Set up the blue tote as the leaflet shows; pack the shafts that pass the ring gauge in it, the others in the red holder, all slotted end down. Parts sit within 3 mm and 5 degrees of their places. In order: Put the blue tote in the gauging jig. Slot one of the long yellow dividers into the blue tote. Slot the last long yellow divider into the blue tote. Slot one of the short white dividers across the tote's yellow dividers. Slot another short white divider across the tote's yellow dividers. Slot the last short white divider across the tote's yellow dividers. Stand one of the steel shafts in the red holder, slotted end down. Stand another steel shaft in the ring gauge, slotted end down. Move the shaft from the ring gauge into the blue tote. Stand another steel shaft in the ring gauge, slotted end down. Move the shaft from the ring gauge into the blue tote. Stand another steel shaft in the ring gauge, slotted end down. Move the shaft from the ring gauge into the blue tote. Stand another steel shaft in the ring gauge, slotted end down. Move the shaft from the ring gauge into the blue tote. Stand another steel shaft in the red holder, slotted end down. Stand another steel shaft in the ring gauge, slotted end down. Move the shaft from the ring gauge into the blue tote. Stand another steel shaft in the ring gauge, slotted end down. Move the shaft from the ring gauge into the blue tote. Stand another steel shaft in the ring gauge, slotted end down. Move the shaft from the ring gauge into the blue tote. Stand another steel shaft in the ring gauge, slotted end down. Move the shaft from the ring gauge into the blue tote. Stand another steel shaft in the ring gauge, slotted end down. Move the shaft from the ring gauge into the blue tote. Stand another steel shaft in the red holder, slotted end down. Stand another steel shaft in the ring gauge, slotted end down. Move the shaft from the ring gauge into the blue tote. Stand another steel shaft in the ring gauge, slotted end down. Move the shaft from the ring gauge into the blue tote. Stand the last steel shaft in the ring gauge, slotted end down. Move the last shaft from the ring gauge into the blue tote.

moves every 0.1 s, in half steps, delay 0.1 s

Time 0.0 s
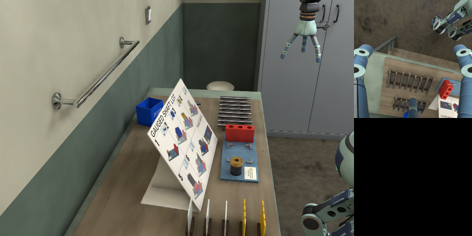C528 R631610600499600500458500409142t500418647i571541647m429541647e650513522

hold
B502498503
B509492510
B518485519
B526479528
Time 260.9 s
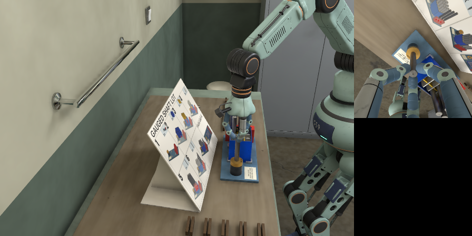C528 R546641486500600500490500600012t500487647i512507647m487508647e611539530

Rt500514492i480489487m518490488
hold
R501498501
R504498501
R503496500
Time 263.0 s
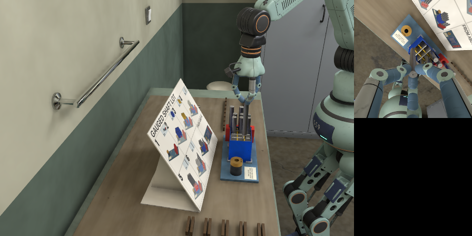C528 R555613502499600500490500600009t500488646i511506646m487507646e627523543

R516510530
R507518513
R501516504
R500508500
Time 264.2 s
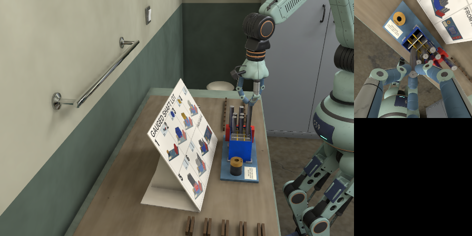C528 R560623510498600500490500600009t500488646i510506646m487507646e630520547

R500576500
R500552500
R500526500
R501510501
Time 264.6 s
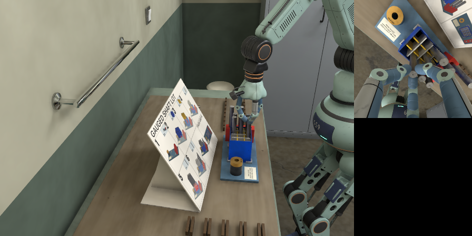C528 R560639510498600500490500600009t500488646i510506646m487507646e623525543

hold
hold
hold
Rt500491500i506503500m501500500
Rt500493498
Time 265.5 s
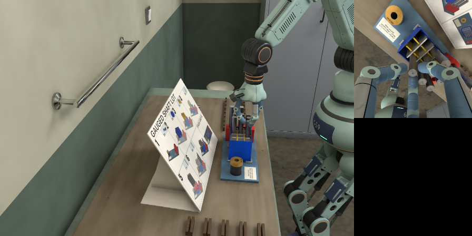C528 R560640510498600500490500600020t500480644i517510646m488507646e623525543

Rt500503502i498499501
hold
hold
hold
hold
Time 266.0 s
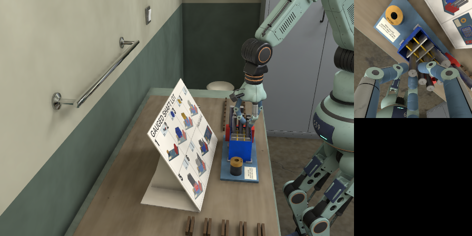C528 R560640510498600500490500600017t500482646i516510647m487507646e623525543

R500476500t500492500i506503500m491505500
R499452501
R492446517500502500500t500494500
R480456537500504500500
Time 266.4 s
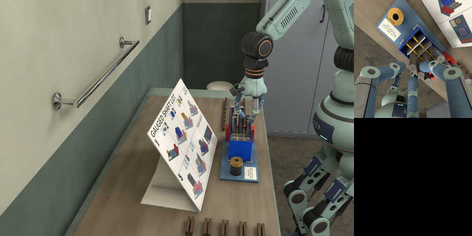C528 R560634511498600500490500600030t500476646i520512647m481511646e625524544

R462478567499504499500
R448500592500506497500
R442516603501508499500
R441522605501508501500
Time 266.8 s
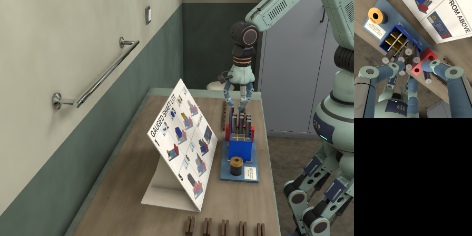C528 R551630527499600499495501600033t500475646i521513647m478512646e624523550

R441526605501506501500
R442528606501506499500
R442528606501508499500
R442528606501508501500
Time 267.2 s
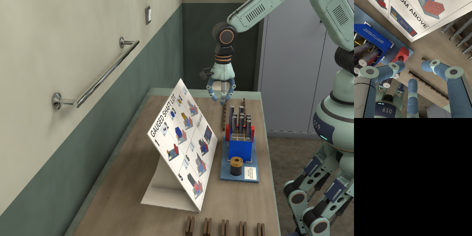C528 R538636550500600499500501600033t500475646i521513647m478512646e614528556

R444528605501508501500
R442528606501508501500
R442528606501506501500
R444528608503506500500
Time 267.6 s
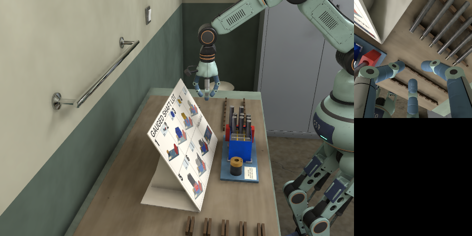C528 R525642573500600499506501600034t500475646i521513647m478512646e604537565

R444530608503508500500
R444532608501508501500
R444534605501508501500
R447538602501508501500
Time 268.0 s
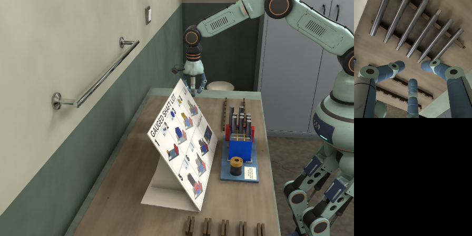C528 R513648597500600499511501599034t500475646i521513647m478512646e593552577

R451550592501506501500
R458560579501504501500
R475560548501504501500
R490552518
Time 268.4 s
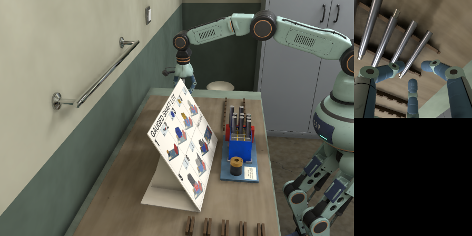C528 R504659615501600500515500599034t500475646i521513647m478512646e585575588

R496530501
hold
hold
R500500500
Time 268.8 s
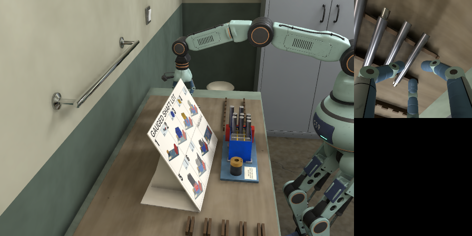C528 R503665616500600500516500599034t500475646i521513647m478512646e583582590

R500504500
R501518499
R503536497
R503542497
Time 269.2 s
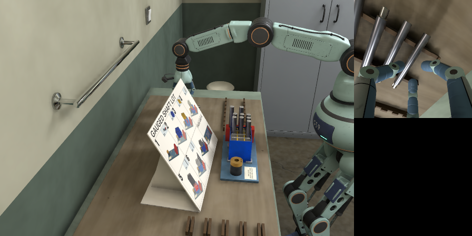C528 R503668616500600500516500599034t500475646i521513647m478512646e583582590

R501538499
R501524499
R500508500
hold
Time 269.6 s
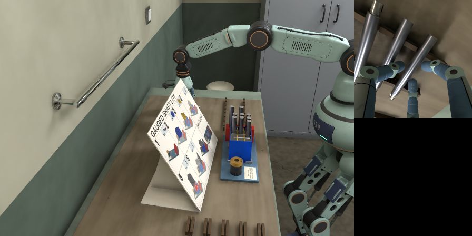C528 R503674616500600500516500599034t500475646i521513647m478512646e582586590

hold
R499500501t500505500i496497500m504498500
R497500500
Ri496497500
Rt500499500i495498500m504498500
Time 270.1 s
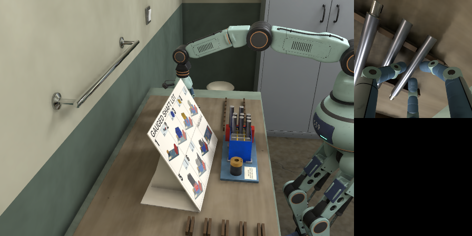C528 R503674616500600500516500599026t500479646i519510647m481511646e582586590

Rt500499500i495498500
Ri495497500m504498500
Ri495497500m504498500
Ri495497499m504498500
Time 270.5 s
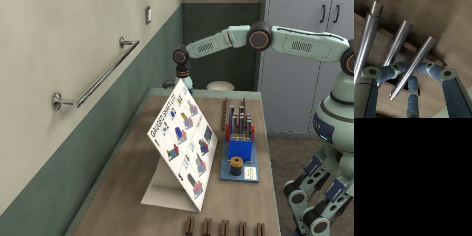C528 R503674616500600500516500599021t500478647i514509647m485509646e582586590

Ri495496499m504498500
Ri495496499m504497500
Ri500499500m504497500
Rm504497500
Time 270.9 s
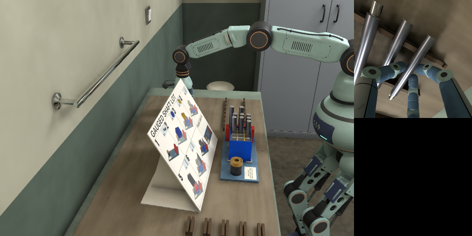C528 R503674616500600500516500599016t500477647i510507647m489507647e582586590

Rt500506498i494495496m505496497
Rt500515494i481488488m516490489
Rt500523489i472483479m524485480
Rt500525486i475483478m524484479
Rt500526486i477483480m525484479
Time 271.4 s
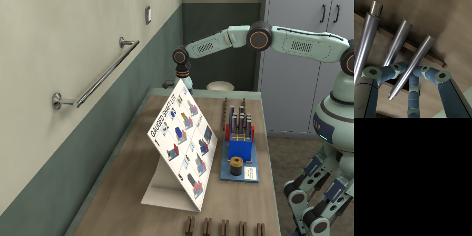C528 R503674616500600500516500599008t500479647i505505645m494505645e582587590

hold
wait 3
R500494500i478482481
R500474500
R501450499
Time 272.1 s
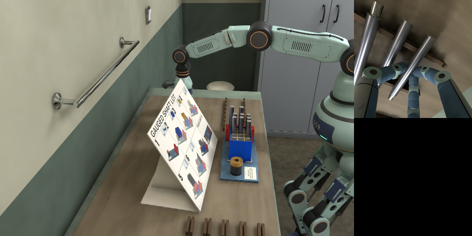C528 R503673616500600500516500599007t500479646i505505645m494505644e582586590

R507438490497500503500t500524487i475483478
R515438476496502507500
R525446452493506516500
R537454429492508523500
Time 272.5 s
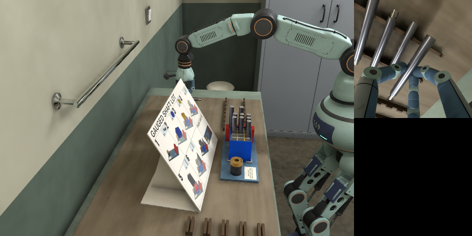C528 R505661612495600498517503598007t500479646i504505645m494505645e585574588

R545460412493510527500
R549462402494512531500
R548464395497510531500
R544462394499510533500
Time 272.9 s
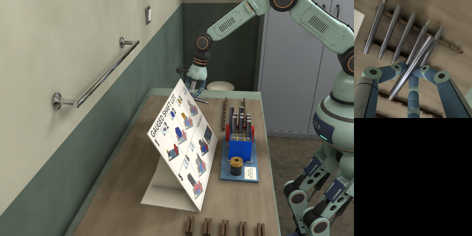C528 R513653592473596495524512597007t500479646i504505645m494505645e598546579

R539460392501506533500
R535454391503504534500
R529452391501502533500
R527450394503498531500
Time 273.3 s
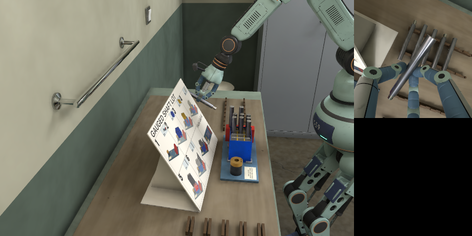C528 R521643569449586498524516596007t500479646i504505645m494505645e613529566

R524450391503496531500
R522452390501498533500
R524456388503498534500
R525460387503496534500
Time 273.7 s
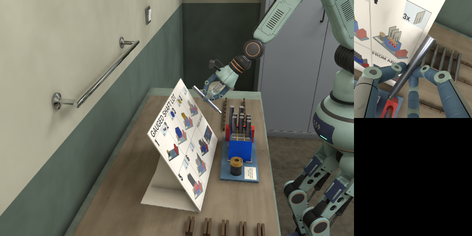C528 R526632545430571499519519596007t500479646i504505645m494505645e624522557

R531468384504498535500
R535480385506500537500
R541496388510500538500
R544508388516502541500
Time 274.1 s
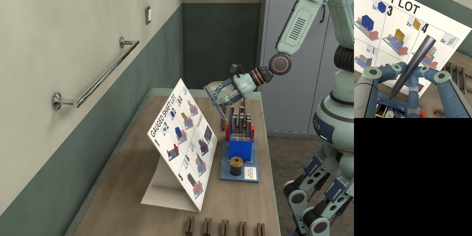C528 R532626521413550502513519597007t500479646i504505645m494505645e628521546

R546522388518504544500
R548536392523506545500
R546552405524510547500
R541564422523510542500
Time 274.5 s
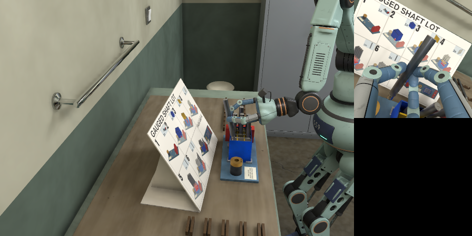C528 R543631497403519511513508599007t500479646i504505645m494505645e622535522

R528564452517506528500
R514554480510504513500
R503530497
R500510500501500501500
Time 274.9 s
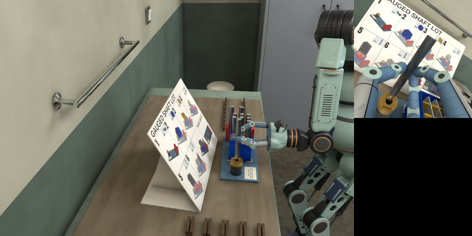C528 R548643489401501517517500599007t500479646i504505645m494505645e618558501

hold
hold
R499502501
R499506504501500499500
R500512503
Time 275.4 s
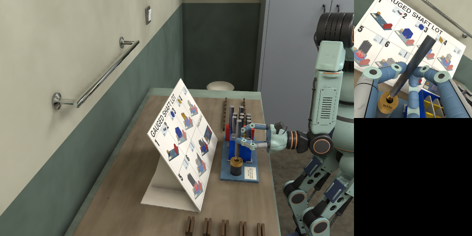C528 R548644489401500517517499599007t500479646i504505645m494505645e618560500

R500514500501500499500
R500508500
R500502500
hold
